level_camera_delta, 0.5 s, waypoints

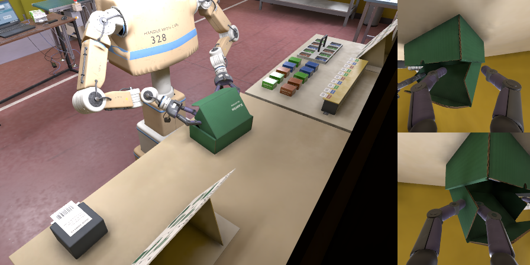R -3 713 929, 87 42 -24, 27 0 96, 0, tips 0 -4 144, 0 11 146. L 142 728 1122, 20 44 -87, 98 -1 22, 69, tips 0 43 146, 0 -42 147. Base. Camera 831, 0 64 77, 100 1 0

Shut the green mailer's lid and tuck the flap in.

R502501501500499500500t500506498i500480489 L556483547520540500501t500500500i500500500 B500500500
